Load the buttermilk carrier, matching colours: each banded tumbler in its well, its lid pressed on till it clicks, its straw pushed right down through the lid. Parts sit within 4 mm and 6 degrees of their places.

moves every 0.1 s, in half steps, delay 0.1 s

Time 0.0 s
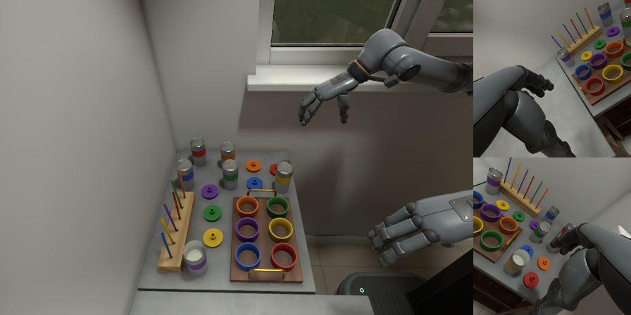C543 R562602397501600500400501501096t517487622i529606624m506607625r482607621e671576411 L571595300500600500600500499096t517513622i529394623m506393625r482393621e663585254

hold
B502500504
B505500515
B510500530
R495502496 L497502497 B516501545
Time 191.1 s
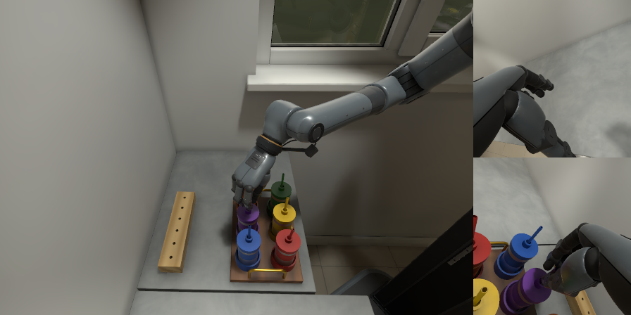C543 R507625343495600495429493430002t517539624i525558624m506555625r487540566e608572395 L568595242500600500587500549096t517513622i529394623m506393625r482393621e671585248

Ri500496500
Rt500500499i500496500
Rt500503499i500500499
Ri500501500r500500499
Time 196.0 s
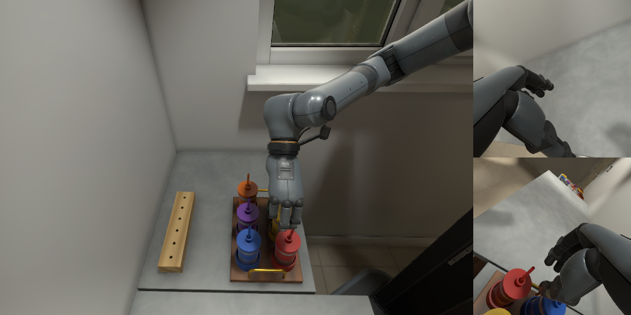C543 R526614324500600493496493400024t517527623i525567625m506567624r487540566e596563403 L568595242500600500587500549096t517513622i529394623m506393625r482393621e671585248

R522508479501482498500
R513504490
hold
R500500500
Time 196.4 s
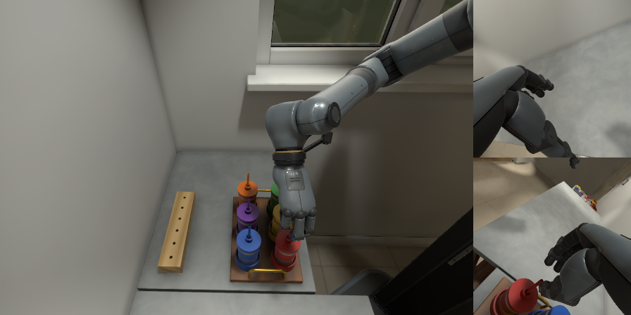C543 R530616320502600493507493400024t517527623i525567625m506567624r487540566e593564402 L568595242500600500587500549096t517513622i529394623m506393625r482393621e671585248

hold
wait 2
R502510504499498502500t500505500i499495500m500495500
R502520507
R501530508i499494500m500495500
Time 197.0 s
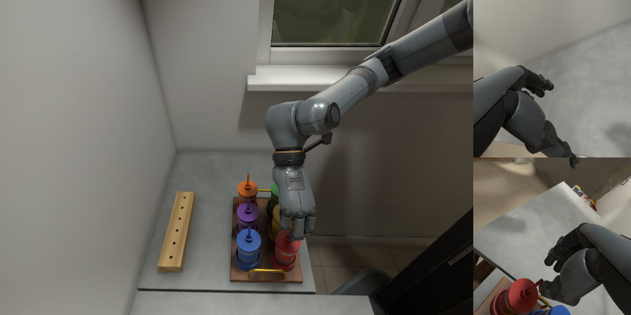C543 R530616321501600493508493401023t517527623i525567625m506567624r487540566e593564402 L568595242500600500587500549096t517513622i529394623m506393625r482393621e671585248

R499536507t500504500i499494500m500495500e508512491
R499532504t500504500i499494500m500495500
R500524503t500504500i499494500m500495500
R499512502t500504500i499494500m500495500
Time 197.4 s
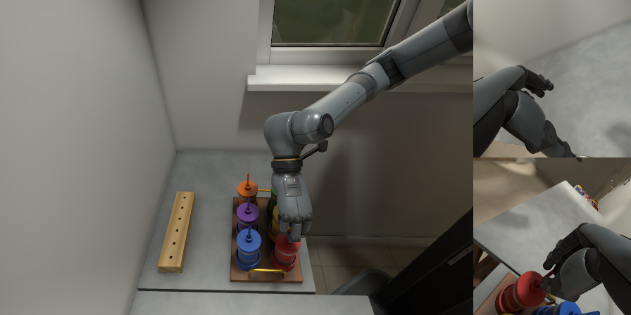C543 R530623322501600493508492401010t517533624i525559625m506560625r487540566e595566401 L568595242501600500587500549096t517513622i529394623m506393625r482393621e671585248

Rt500504500i499494500m500495500
Rt500504500m500495500
Rt500504500i500497499m500496500
Rt500504500
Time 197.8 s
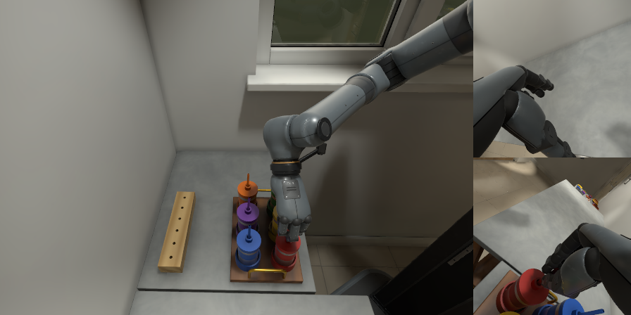C543 R530625322501600493508493401000t517538624i524553625m506554625r487540566e595566401 L568595242500600500587500549096t517513622i529394623m506393625r482393621e671585248

Rt500501499i500497499m500499499
Rr500500499
hold
Rr500500498
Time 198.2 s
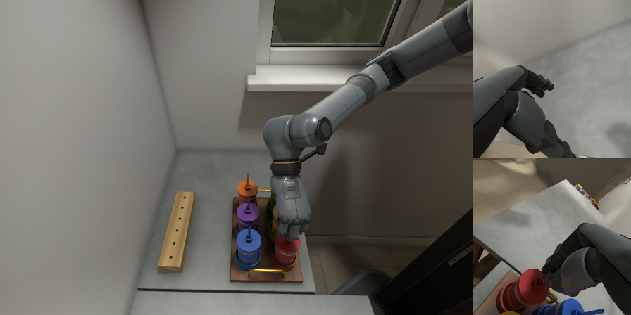C543 R530625322501600493508493401000t517538623i524551625m506552624r487540566e595566401 L568595242500600500587500549096t517513622i529394623m506393625r482393621e671585248

R502496501
R502492504
R502492504
R502498504
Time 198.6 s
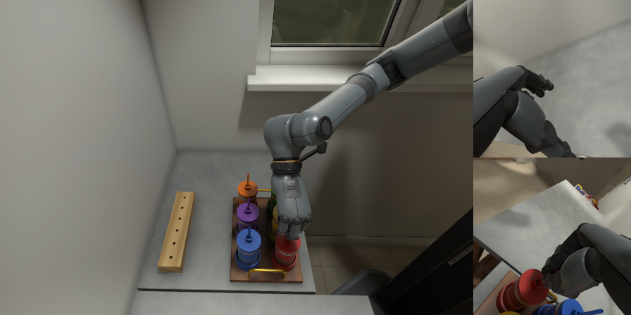C543 R530624323501600493508493401000t517538623i524550625m506552624r487540564e595565401 L568595242500600500587500549096t517513622i529394623m506393625r482393621e671585248

R502504504
R500508503
R500506500
hold
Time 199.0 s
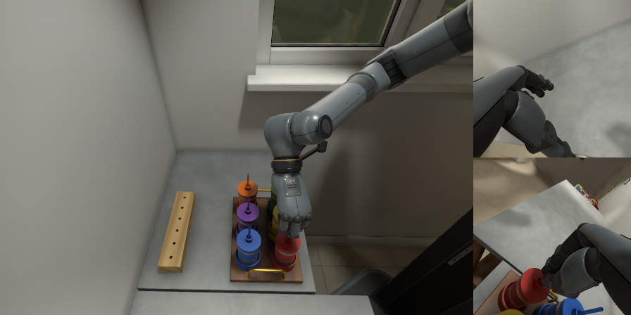C543 R530625323501600493508493401000t517538623i524550625m506552624r487540564e596565402 L568595242500600500587500549096t517513622i529394623m506393625r482393621e671585248

hold
R501496498
R500492497
R498492499
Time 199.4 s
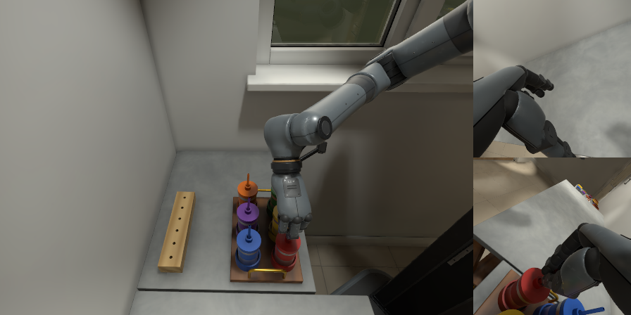C543 R530625323501600493508493401000t517538623i524550625m506552624r487540564e596565401 L568595242500600500587500549096t517513622i529394623m506393625r482393621e671585248

R497498497
R498504499
R500508500
hold
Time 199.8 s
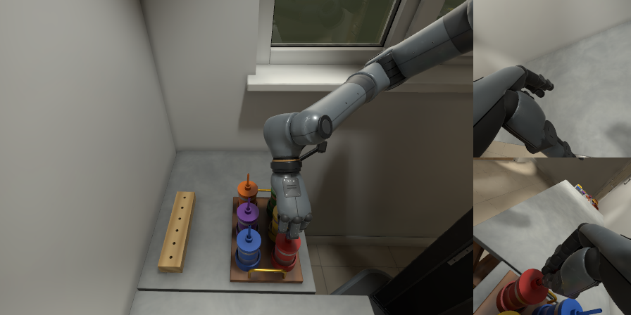C543 R530624323501600493508493401000t517538623i524550625m506552624r487540564e595565401 L568595242500600500587500549096t517513622i529394623m506393625r482393621e671585248

R500502500
hold
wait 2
R501502498t500498500i500503500m500503500
Rt500493501i501511502m500510501r500500502
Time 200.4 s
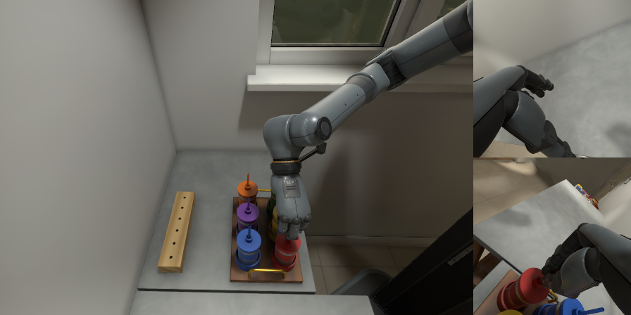C543 R530625323501600493508493401000t517538623i524550625m506552624r487540564e595566401 L568595242500600500587500549096t517513622i529394623m506393625r482393621e671585248

R500504500t500489500i502517501m500514500
Ri501514500r500500502
R500498500t500494500
R500482500
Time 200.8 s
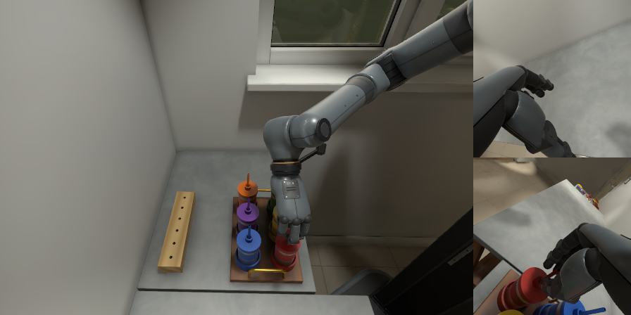C543 R530626323501600493508493401019t517529623i525564626m506565624r487540566e595566401 L568595242500600500587500549096t517513622i529394623m506393625r482393621e671585248

R502464501
R502450501
R499444504498502499500
R494448526498510499500
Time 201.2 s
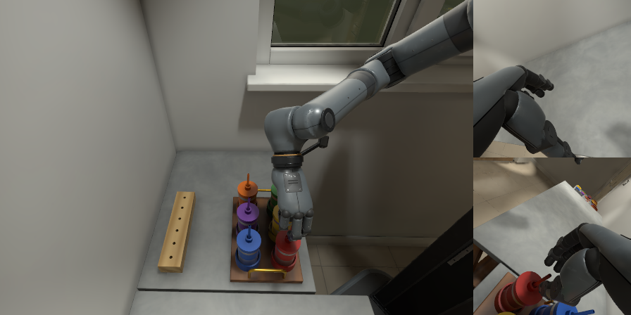C543 R530619323501600493508493401024t516526624i525567625m506567624r487540567e595564403 L568595242501600500587500549096t517513622i529394623m506393625r482393621e671585248

R490458551500518500500
R486466577500526500500
R484470593500532500500
R483474597498536499500
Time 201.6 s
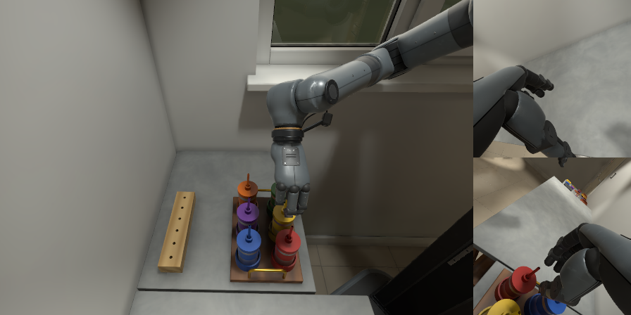C543 R528609333500600492496492400024t516526624i525567625m506567624r487540567e600560408 L568595242501600500587500549096t517513622i529394623m506393625r482393621e671585248

R480478594498536499500
R481480593501538498500
R480480594501538498500
R481480596500534500500
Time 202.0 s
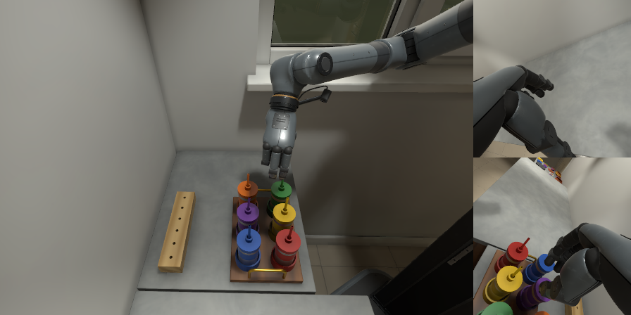C543 R524604354499600492468492406024t516526624i525567625m506567624r487540567e612556412 L568595242500600500587500549096t517513622i529394623m506393625r482393621e670585248

R485484591500528500500
R489488571500520500500
R492492548502514501500
R495496525
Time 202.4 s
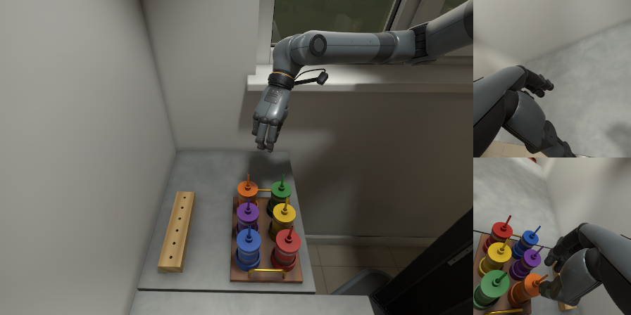C543 R520600372497600491449491414024t516526624i525567625m506567624r487540567e618554413 L568595242500600500587500549096t517513622i529394623m506393625r482393621e670585248

hold
hold
R500500497
hold
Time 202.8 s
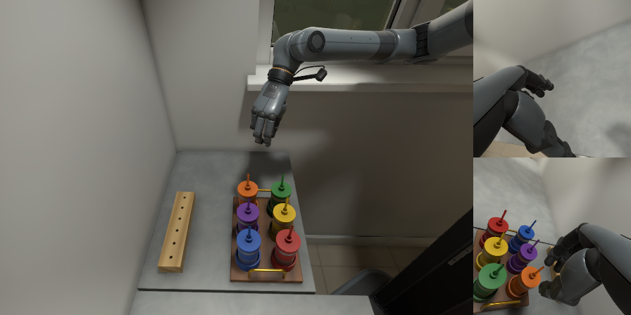C543 R519600375496600492447492416024t516526624i525567625m506567624r487540567e619554413 L568595242500600500587500549096t517513622i529394623m506393625r482393621e671585248

hold
hold
hold
hold
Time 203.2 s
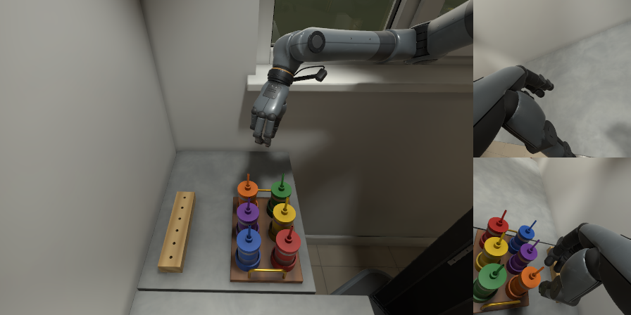C543 R519600375496600492447492416024t516526624i525567625m506567624r487540567e619554413 L568595242500600500587500549096t517513622i529394623m506393625r482393621e671585248

hold
hold
hold
hold
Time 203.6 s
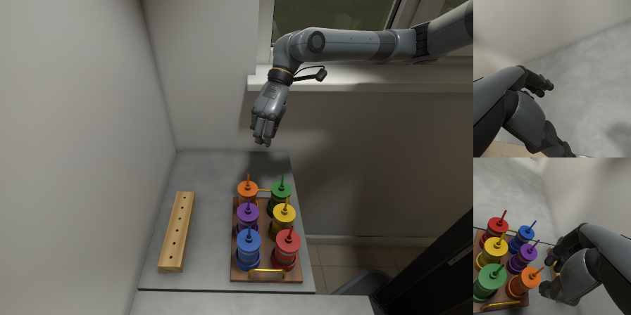C543 R519600375496600492447492416024t516526624i525567625m506567624r487540567e619554413 L568595242500600500587500549096t517513622i529394623m506393625r482393621e671585248

done
